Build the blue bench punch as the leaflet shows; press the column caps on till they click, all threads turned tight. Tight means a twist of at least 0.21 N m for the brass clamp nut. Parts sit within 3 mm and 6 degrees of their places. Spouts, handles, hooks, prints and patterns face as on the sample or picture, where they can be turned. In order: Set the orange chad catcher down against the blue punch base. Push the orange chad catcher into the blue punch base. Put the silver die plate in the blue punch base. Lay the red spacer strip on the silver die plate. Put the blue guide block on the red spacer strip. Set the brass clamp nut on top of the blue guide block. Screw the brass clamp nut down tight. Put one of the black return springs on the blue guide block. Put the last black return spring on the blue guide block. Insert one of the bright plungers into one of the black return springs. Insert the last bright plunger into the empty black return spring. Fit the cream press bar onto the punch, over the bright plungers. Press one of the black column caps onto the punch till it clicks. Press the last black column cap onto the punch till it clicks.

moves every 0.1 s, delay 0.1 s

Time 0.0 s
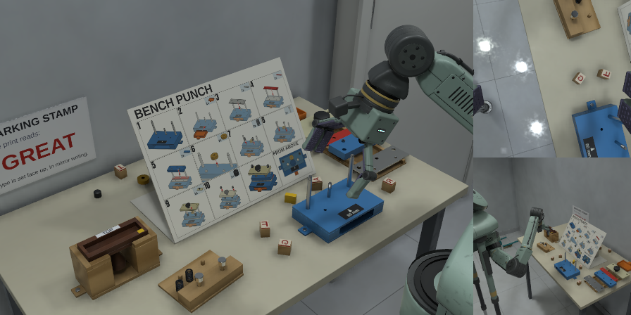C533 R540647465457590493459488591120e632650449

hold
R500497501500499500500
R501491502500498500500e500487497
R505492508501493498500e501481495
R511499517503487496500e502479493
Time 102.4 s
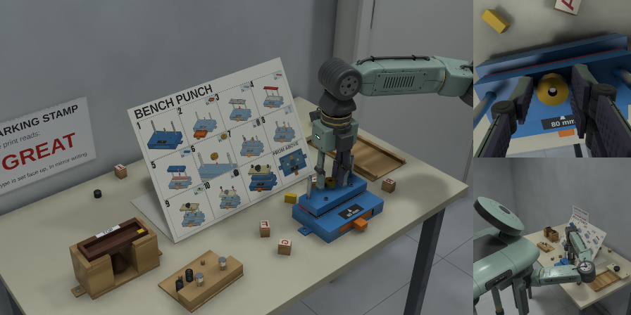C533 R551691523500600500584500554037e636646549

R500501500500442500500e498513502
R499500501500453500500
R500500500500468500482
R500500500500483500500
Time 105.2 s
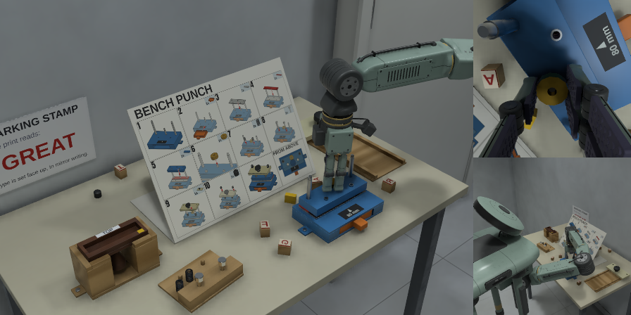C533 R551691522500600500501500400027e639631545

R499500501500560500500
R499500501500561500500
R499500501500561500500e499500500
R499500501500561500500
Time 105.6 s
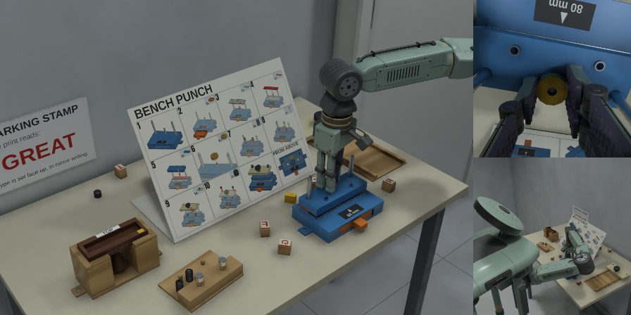C533 R551691522500600500426500433027e638630545

R500500501500561500500e500506502
R500500502500561501500
R500500502500560500500e500503501
R500500501500561500500e500503501
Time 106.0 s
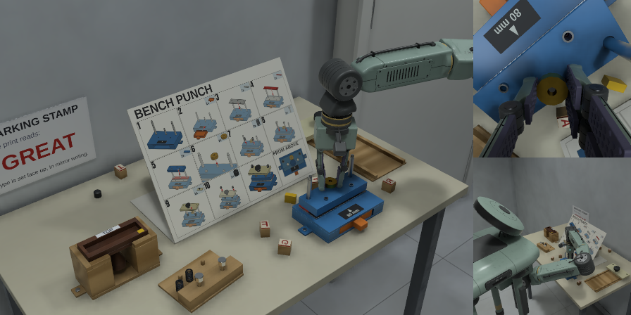C533 R551691522500600500401500512027e638631545

R500500501500558500500
R500500501500547500500
R500500501500532500500
R500500501500517500500
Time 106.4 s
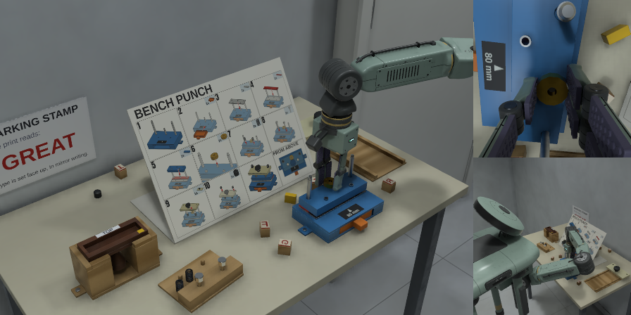C533 R551691522500600500434500575027e638630545

hold
R500500501500501500500
hold
hold
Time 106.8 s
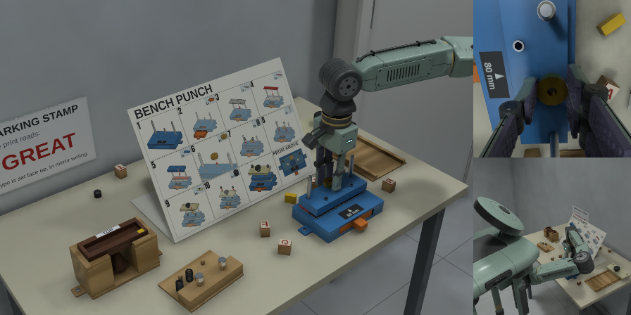C533 R551691522500600500442500581027e638629544

R500500501500499500510
hold
hold
R500500500500500500500
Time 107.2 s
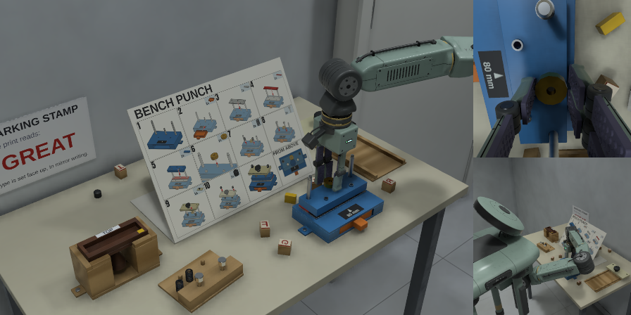C533 R551692523500600500442500581035e639629544

R500500500500498500500
R500500500500490500500
R500500500500479500500e500504502
R500500500500462500500
